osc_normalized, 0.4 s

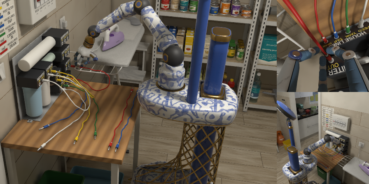R 643 -190 132, 40 0 -92, 76 56 33, 19, tips 0 -18 147, 15 9 147, -15 8 146. Base. Camera -39 1747 1075, 14 -87 -48, -98 -18 4

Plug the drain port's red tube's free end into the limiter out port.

[-0.034, 0.008, -0.007, 0.038, -0.357, -0.061, 1.00, 0.000, 0.047, -0.022, -0.065, -0.040, -0.031, 0.057, -0.031, -0.025, 0.000, 0.000, 0.000]
